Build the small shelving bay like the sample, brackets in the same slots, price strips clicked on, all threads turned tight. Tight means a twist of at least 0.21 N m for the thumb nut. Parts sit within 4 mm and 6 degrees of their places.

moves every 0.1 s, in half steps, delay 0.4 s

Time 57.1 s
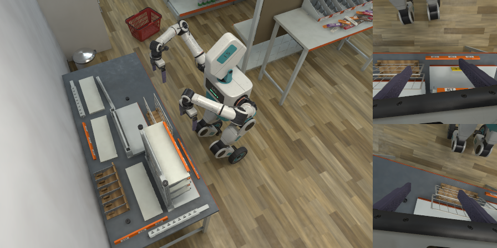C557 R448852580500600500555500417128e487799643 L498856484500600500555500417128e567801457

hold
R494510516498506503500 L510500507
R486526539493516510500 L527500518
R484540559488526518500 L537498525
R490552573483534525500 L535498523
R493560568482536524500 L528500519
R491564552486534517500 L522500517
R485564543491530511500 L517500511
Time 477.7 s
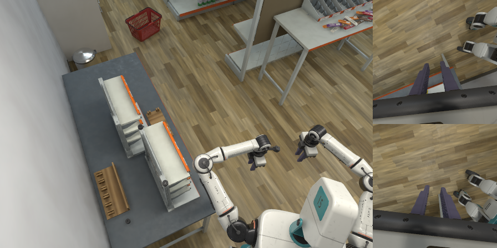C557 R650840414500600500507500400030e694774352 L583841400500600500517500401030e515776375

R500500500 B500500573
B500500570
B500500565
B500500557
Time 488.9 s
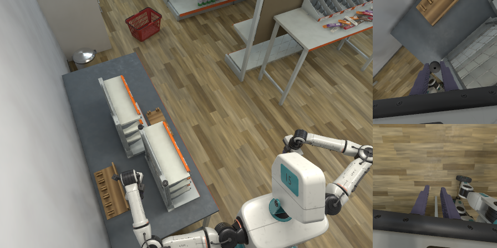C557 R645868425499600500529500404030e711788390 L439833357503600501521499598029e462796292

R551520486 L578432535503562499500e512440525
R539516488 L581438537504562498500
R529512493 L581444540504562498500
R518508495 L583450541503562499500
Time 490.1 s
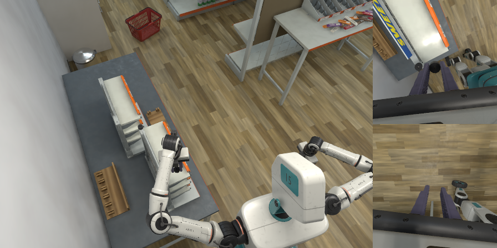C557 R666877419500600500528500404030e724798372 L485800378505600500599495511029e471763313

L592512545503562502500e540480556
L592520543502564501500e539488560
R502500501 L591528540502564501500
L585532535503558502500
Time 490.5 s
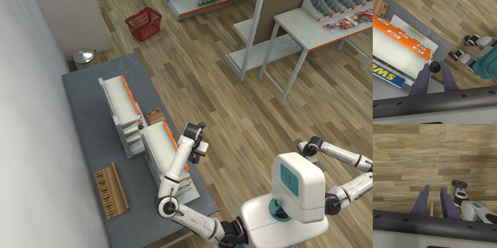C557 R666877419500600500528500404030e724798373 L508796390504600500591497458029e478757326

R500500500 L574530530503552502500
L558520522502542501500
L542510516500530500500
L523502508500516500500
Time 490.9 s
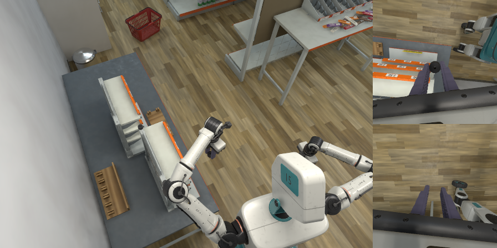C557 R666877419500600500528500404030e724798373 L529801399501600500560499420029e487754339

L508500503500506500500
hold
hold
hold
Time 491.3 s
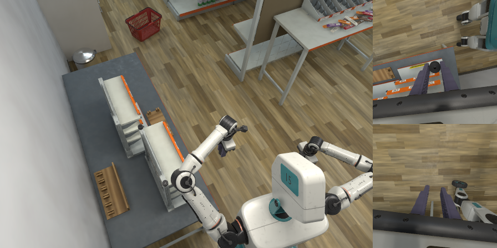C557 R666877419500600500528500404030e724798373 L542805405500600501531501405029e494755349

B500500497
B500500489
B500500477
R503500499 L502500501 B500500465
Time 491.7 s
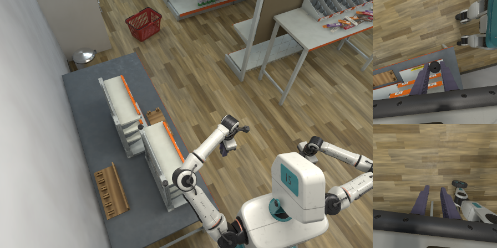C557 R666877419500600500528500404030e724798373 L543805405500600501528501404029e495755350

B500500455
L503500499 B500500447
R501500498 B500500439
L502498501 B500500433
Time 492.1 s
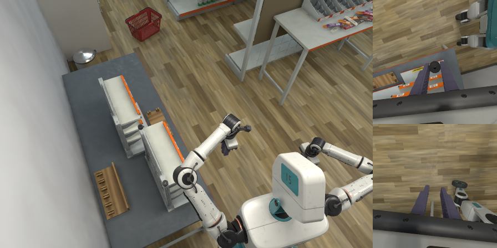C557 R669877417500600500525500403030e726798368 L546805407500600501525500403029e496755353

B500500428
B500500424
B500500423
L501500498 B500500423
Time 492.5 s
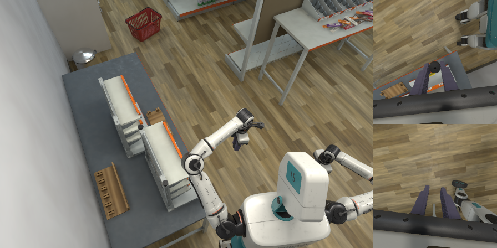C557 R686877404500600500509500400030e734798347 L563805414500600500510500400029e505755369

B500500425
B500500429
B500500435
B500500442
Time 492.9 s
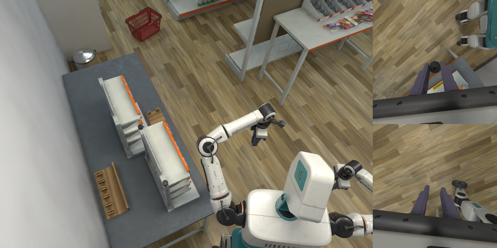C557 R705877382500600500486500401030e739798315 L588805420500600500487500401029e521755389

B500500450
L499500502 B500500459
R499500502 B500500469
L497500501 B500500481
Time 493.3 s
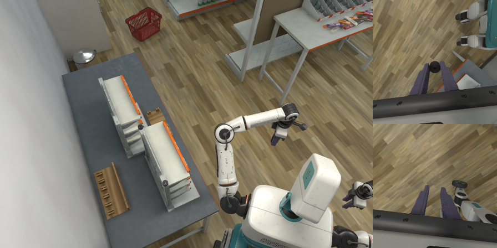C557 R719877357500600500465500406030e736798284 L612805420500600500465500406029e541755404

B500500492
R499500502 L497500501 B502500500
B505500505
B510500508
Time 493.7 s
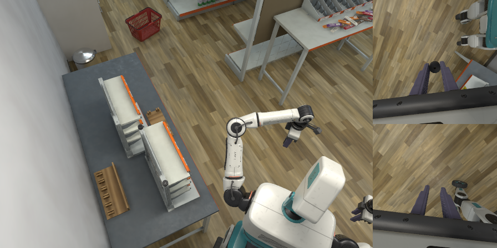C557 R724877341500600500453500412030e732798267 L627805417500600500453500412029e554755411

B514500511
B519500514
B523500518
B527501521
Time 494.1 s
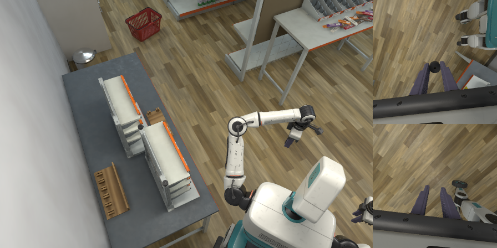C557 R724877341500600500452500412030e732798267 L627805417501600501453501412029e554755413

R501500503 B530501524
L499502502 B534501526
B538501529
B542501533
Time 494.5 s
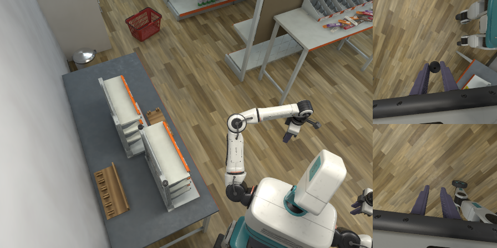C557 R727877353500600500456500410030e738798280 L627805425501600501456501410029e554755418

L499500502 B546501536
B549502538
B552502540
R499500502 L499500502 B554502542
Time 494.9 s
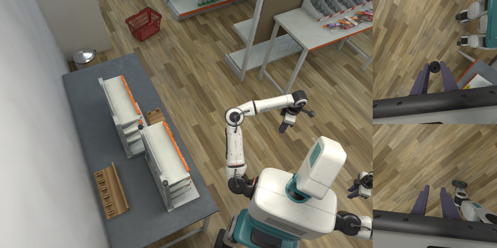C557 R729877377500600500463500407030e746798305 L624805441500600501464501407029e552755427

B557502545
B560503547
B563503549
B565503550
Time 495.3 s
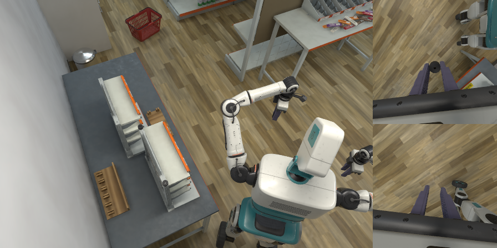C557 R730877411500600500474500403030e755798341 L617805462500600501475501403029e547755440

B567503552
B568503554
B570504555
B572504555
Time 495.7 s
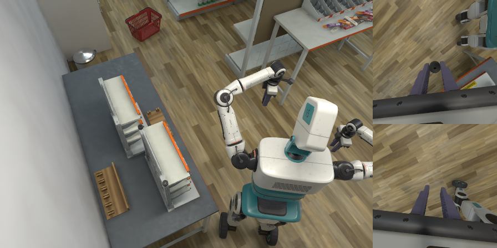C557 R725877453500600500488500401030e760798387 L606805487500600501489501401029e540755455

B573504556
B573504557
L498500499 B573504558
B574504558
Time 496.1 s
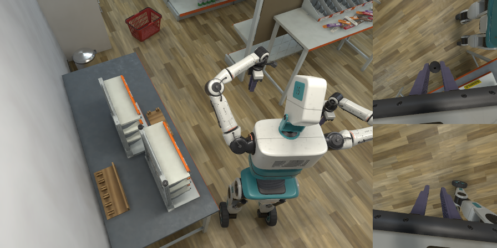C557 R712877499500600500505500400030e758798440 L590805513500600501506501400029e530755471

B574504558
B574504558
B574504558
B573504557
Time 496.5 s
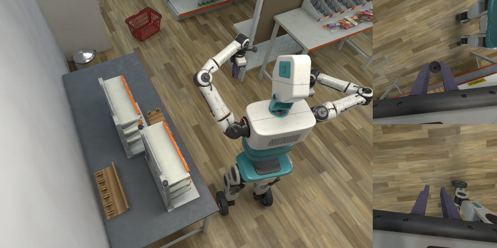C557 R690877545500600500522500403030e745798496 L567805538500600501523501403029e515755486

B572503556
B571503555
B570503554
B568504553
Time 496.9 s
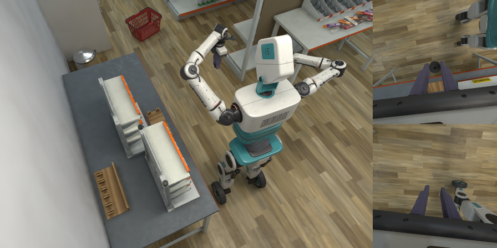C557 R660877588500600499539500408030e723798549 L540805559500600501540501408029e499755498

B566504552
B564503550
B562502549
B560502547
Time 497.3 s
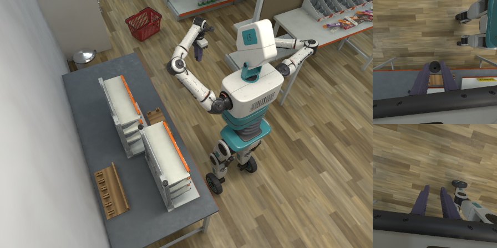C557 R624877623500600499555500416030e693798595 L511805574500600501555501416029e481755507

B557502544
B554502542
B551502540
B548502537
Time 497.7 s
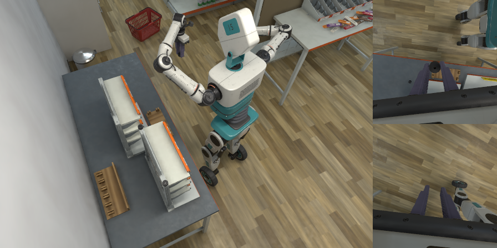C557 R592877646500600500566500424030e659798633 L486805582500600501566500425029e463755512

B544502534
B541501532
B537501529
L502500501 B533501526
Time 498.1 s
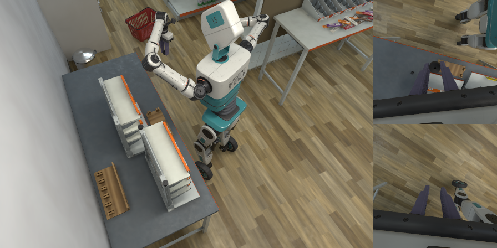C557 R557877665500600500575500434030e626798660 L461805587500600501576500434029e448755514

B529501523
B526500520
B522500517
R503500499 L502500501 B517500514
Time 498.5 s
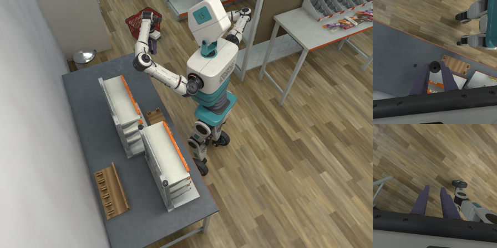C557 R525877677500600500582500443030e599798677 L439805588500600501583500444029e436755515

B513500510
L503498499 B509500507
hold
B501500503
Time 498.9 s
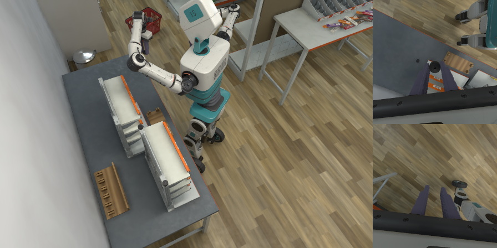C557 R507877682500600500586500448030e581798687 L427805588500600500586500449029e429755515

B500500509
B500500519
B500500529
R497500501 B501500538
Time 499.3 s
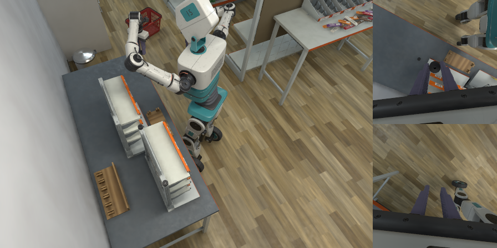C557 R501877683500600500587500450030e575798690 L423805588500600500587500451029e427755514

L499500497 B501500547
B500500555
B500500561
B500500567
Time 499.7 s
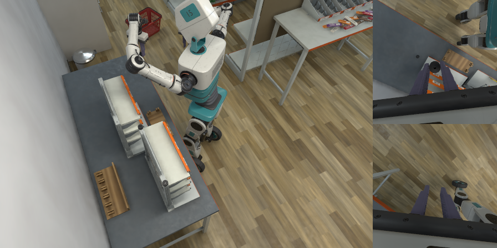C557 R495877681500600500589500455030e568798692 L422805582500600500590501456029e429755509

R498500499 B500500572
L499500497 B500500575
B500500578
B500500579
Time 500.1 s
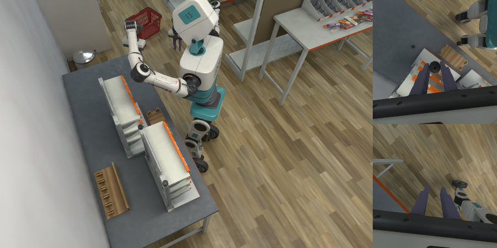C557 R475877674500600500595500470030e545798696 L419805564500600500596501471029e438755493

B500500579
B500500577
B500500574
B500500570
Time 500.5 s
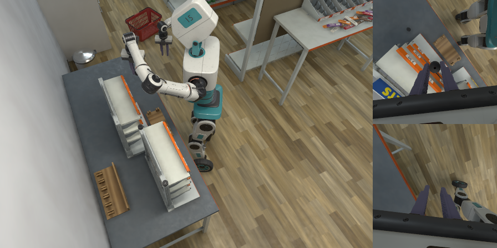C557 R449877658500600500600500493030e513798696 L421805538500600500600501493029e456755474

B500500565
L499500502 B500500559
B500500552
R502500501 B500500544
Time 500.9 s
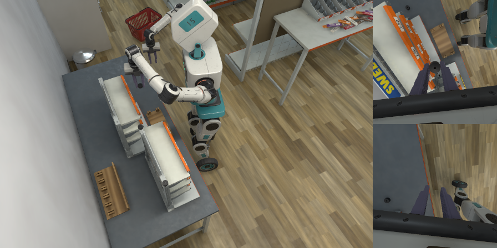C557 R428877636501600500599499517030e481798688 L428805513499600500599501517029e478755458

B500500535
B500500525
R499500502 L499500502 B500500516
R501500503 L498500503 B501500506
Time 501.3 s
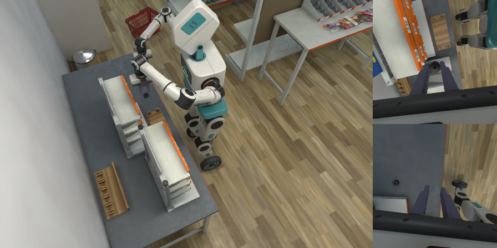C557 R415877616501600500594500535030e458798677 L438805495499600500594501535029e497755451

B509500501
B524500499
B539500499
B547500499
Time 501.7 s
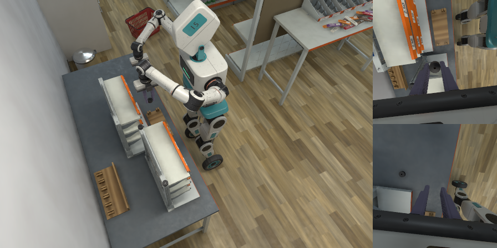C557 R411877607500600500591500542030e448798671 L444805488499600500590501543029e506755448

L497502498 B545500500
B536500500
R503498502 B520500500
hold
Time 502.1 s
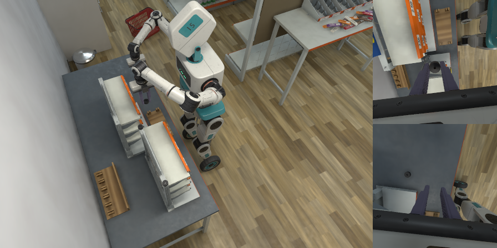C557 R403877603500600500591500542030e440798667 L436805484499600500590501543029e497755445

hold
hold
hold
hold
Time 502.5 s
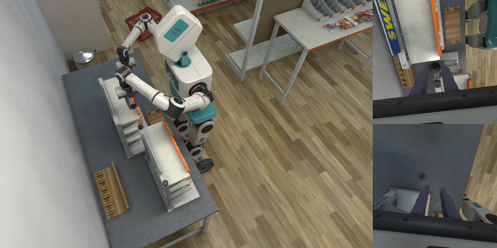C557 R388877596501600500591499542030e426798661 L420806477500600500590500543029e483755438

hold
hold
hold
hold
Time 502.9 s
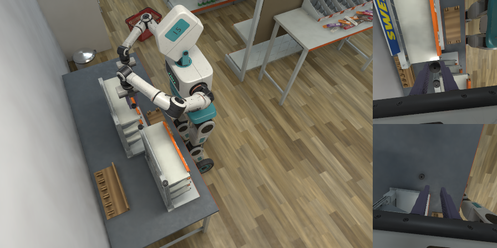C557 R389877597500600500591500542030e426798661 L421805478499600500590501543029e483755438

R490518493499480497500
R483532486498458496500
R480534484496446495500
R480528487494440494500
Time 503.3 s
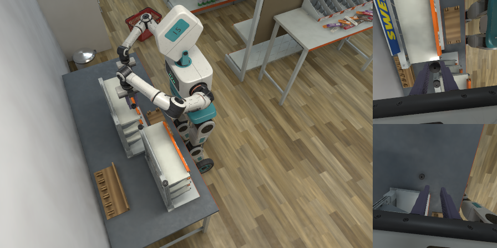C557 R389877597500600500591500542030e426798661 L421805478499600500590501543029e483755438

R481520489493438496500
R481516492493438496505
R483514493493438496500
R483512493492436497508e484496484
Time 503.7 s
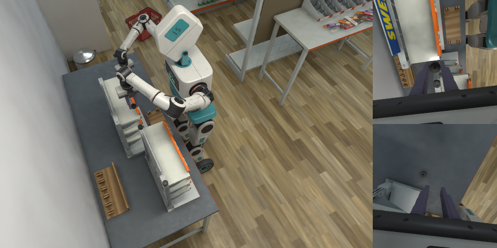C557 R386882594503600499576498564030e422797657 L421805478499600500590501543029e483755438

R486510496491436499500e487494487
R487510498491438499500e489494488
R487510498491438499500e491504492
R487510498490436501505e493504493
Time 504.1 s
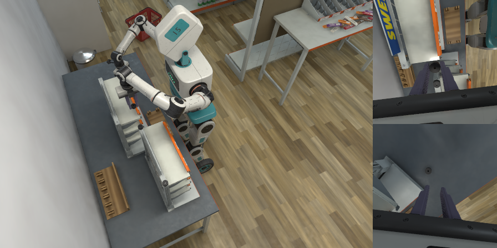C557 R382886592509600497539499592030e417797653 L421805478499600500590501543029e483755438

R490510501490436501500
R490508501490438501500
R490510501492438502500
R492512502491436503500
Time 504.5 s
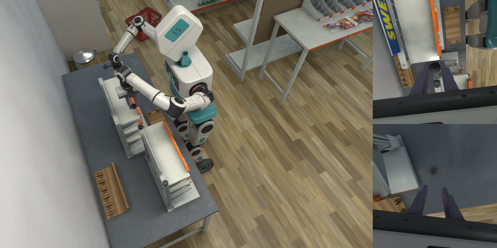C557 R379889591512599495492506599038e414796650 L421805477499600500590500543029e483755438

R493510500491436503500
R494510501491438503503
R494512501491438506500e496500495
R496514499491438506500
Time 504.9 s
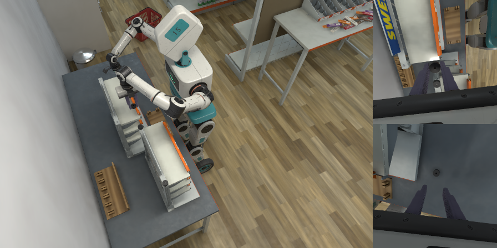C557 R376891592514599495447512584043e412797649 L421805478499600500590501543029e483755438

R497514498494438506500
R497516498494436506500
R497516498493436507500
R497518498493438507500
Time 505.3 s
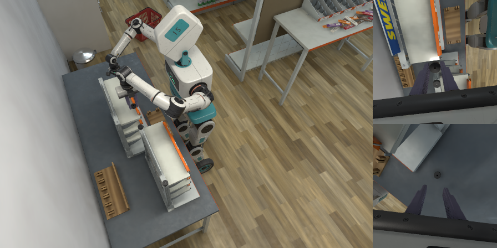C557 R375893592514599494414515548046e412798648 L421805478499600500590501543029e483755438

R501520496496438507500
R500522493497438508500e494502491
R502524494497438508500e492500490
R502526494497438508500
